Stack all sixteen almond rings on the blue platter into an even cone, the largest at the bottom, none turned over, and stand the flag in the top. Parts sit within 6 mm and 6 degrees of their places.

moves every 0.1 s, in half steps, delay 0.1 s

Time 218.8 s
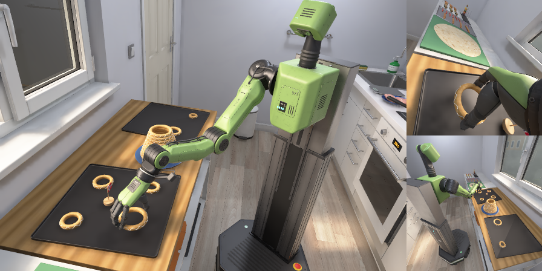C529 R454672418497600499430497429088t515494625i520596627m504599626r487598621e523635488

R502444502500500498500
R503432505
R505420507500502498500
R505418507
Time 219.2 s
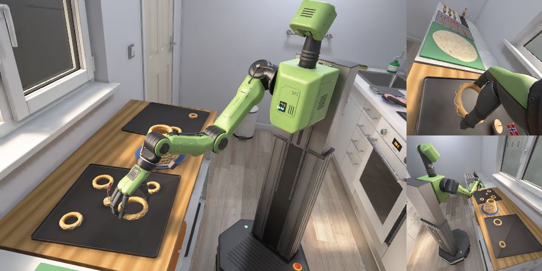C529 R454659419498600500429498429088t515495625i520597627m504599626r487598621e522633486

R503422505500502498500
R504436503
R504450503
R502468502
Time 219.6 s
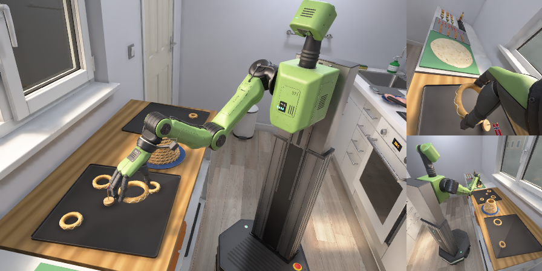C529 R455644420499600500428499430088t515495625i520597627m504599626r487598621e519629484

R502486500t500510501i500493501r500499500
R500498500500500498500
R500500500
hold
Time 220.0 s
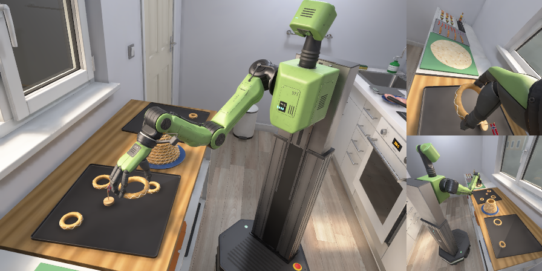C529 R456641420499600500428499430088t515494624i521596627m504599626r487597621e518627483

R500500500500500500500t501512502i500496501 B498500497
B493500487
B486500472
R501496506i499493501m500499500 B479501457
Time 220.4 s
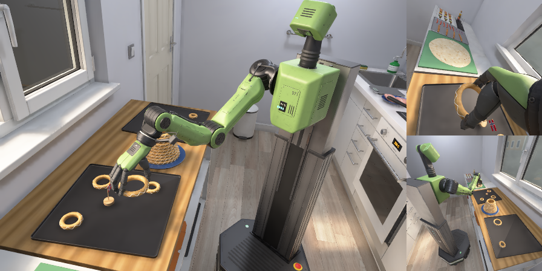C529 R454641425500600500427500432088t515496625i521598627m504599626r487597621e518627485

B473501444
B468502437
R502498500 B465502431
B464502429
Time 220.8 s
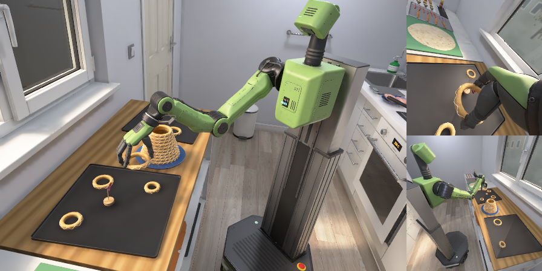C529 R451641462499600500416500446087t515495624i520596627m504599626r487597621e524627508

R502498500 B464502429
B466502433
R500500500500500500500 B470502440
B475501451
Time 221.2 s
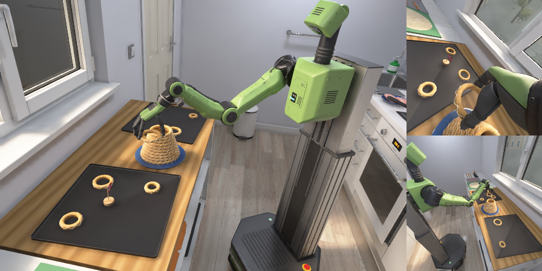C529 R457640506499600500406499465087t515495624i520596627m504599626r487597621e538627536

R498502498 B481501463
R497502495 B488501476
R497502495
R497502495
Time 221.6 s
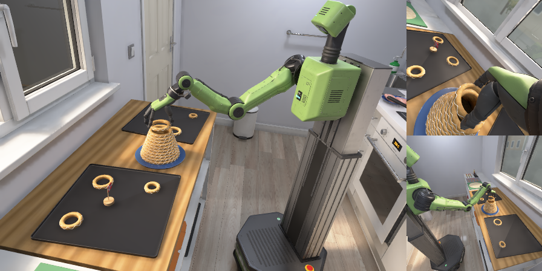C529 R463640526499600500403499475087t515495624i520596627m504599626r487597621e548627550

hold
hold
hold
hold
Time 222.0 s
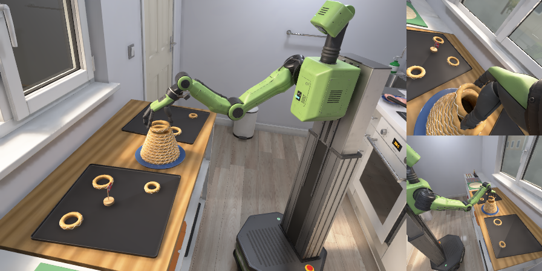C529 R463641525499600500403500474087t515495624i520596627m504599626r487597621e548627549

hold
hold
R502508514500504500500
R504516527500506500500
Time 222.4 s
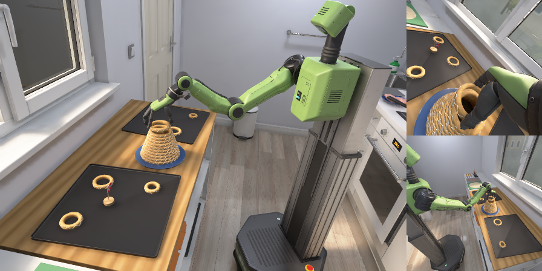C529 R463641525499600500403499475087t515495624i520596627m504599626r487597621e548627550

R503524521500504500500
R501526506500502500500
R500518500
hold
